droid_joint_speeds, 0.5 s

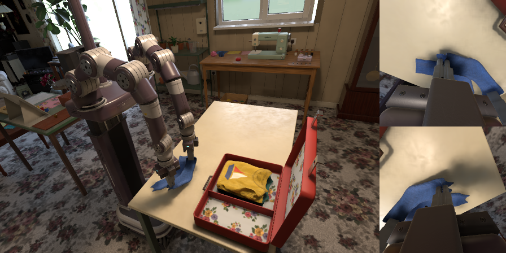R joints 3 59 32 82 -3 6 29, 420 -213 64, 0 -1 -100, -49 -87 1, 3. L joints -31 66 29 65 0 21 52, 431 -29 65, 0 0 -100, 36 -93 0, 3. Torso joints 847. Base. Camera 854 -727 770, -42 73 -54, 89 44 -11

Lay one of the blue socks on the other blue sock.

[0.02, -0.17, 0.29, 0.07, 0.01, -0.19, -0.01, 0.99, -0.09, -0.09, 0.07, 0.22, -0.01, -0.20, 0.07, 0.99, -0.009, 0.000, 0.000, 0.000]
